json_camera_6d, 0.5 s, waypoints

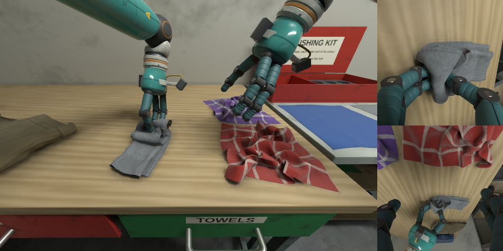R 99 -65 299, -50 73 47, 1 54 -84, 125, tips 0 -72 145, 12 70 147, -12 70 146. L -98 3 367, -9 98 16, -18 14 -97, 12, tips 0 14 143, 12 -16 145, -12 -16 145. Base. Head 0 33. Camera 1054, 0 -84 -54
{"right": {"position": [0.099, -0.065, 0.299], "rotation": [0.864, 0.419, 0.280, 0.008, 0.544, -0.839], "gripper": 0.125, "thumb": [0.000, -0.072, 0.145], "index": [0.012, 0.070, 0.147], "middle": [-0.012, 0.070, 0.146]}, "left": {"position": [-0.098, 0.003, 0.367], "rotation": [0.979, 0.118, -0.169, -0.185, 0.143, -0.972], "gripper": 0.012, "thumb": [0.000, 0.014, 0.143], "index": [0.012, -0.016, 0.145], "middle": [-0.012, -0.016, 0.145]}, "base": [0.000, 0.000, 0.000], "head": [0.000, 0.576]}

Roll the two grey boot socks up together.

{"right": {"position": [0.100, -0.065, 0.299], "rotation": [0.864, 0.419, 0.280, 0.008, 0.544, -0.839], "gripper": 0.126, "thumb": [0.000, -0.072, 0.145], "index": [0.012, 0.070, 0.147], "middle": [-0.012, 0.071, 0.146]}, "left": {"position": [-0.098, 0.005, 0.367], "rotation": [0.979, 0.122, -0.166, -0.181, 0.125, -0.976], "gripper": 0.015, "thumb": [0.000, 0.015, 0.145], "index": [0.012, -0.016, 0.146], "middle": [-0.012, -0.016, 0.146]}, "base": [0.000, 0.000, 0.000], "head": [0.000, 0.576]}
